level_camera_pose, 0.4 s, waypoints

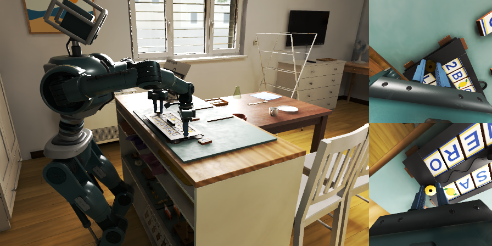R 2 476 1128, -1 100 0, -13 0 99, 25. L -155 475 1449, 0 100 0, 93 0 -36, 25. Base. Camera 522, 0 36 93, 100 0 0
R501619532499600500487500599025 L461619612500600500593500464025 B500500500

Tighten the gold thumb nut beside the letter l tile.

R501619532500600500566500575015 L461619612500600500534500406015
